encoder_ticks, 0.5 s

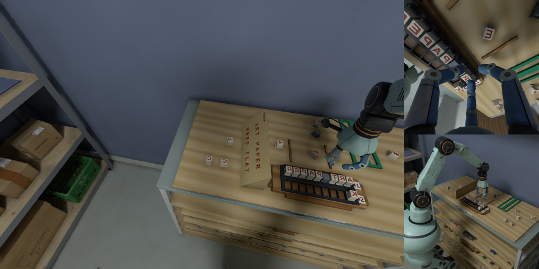R joints 16 19 103 -3 50 52, 441 -149 960, -2 -8 -100, 41 -91 6, 30, tips 0 -22 146, 20 11 147, -20 11 146. Torso joints 248. Base. Camera 48 225 1489, 61 12 -78, 20 -98 0
2228,2263,3215,2015,2613,2641,30,0,-22,146,20,11,147,-20,11,146,248,0,0,2048

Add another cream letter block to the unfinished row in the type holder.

2195,2347,3083,2081,2657,2446,31,0,-23,147,20,11,147,-20,11,146,248,0,0,2048
